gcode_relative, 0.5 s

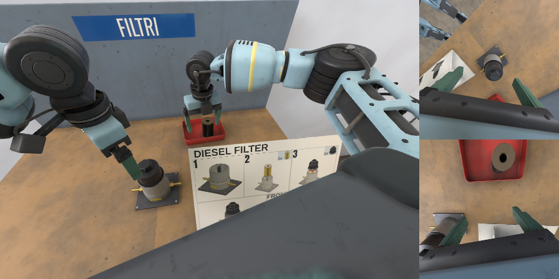R 531 -163 180, 0 1 -100, 2 -100 -1, 100. L 387 82 274, 0 0 -100, 89 46 0, 110. Base. Head -21 47. Camera 122 -29 556, 64 -25 -73, -36 -93 0

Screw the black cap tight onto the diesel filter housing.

T2 G91 G1 X-5.6 Y2.0 Z-4.4
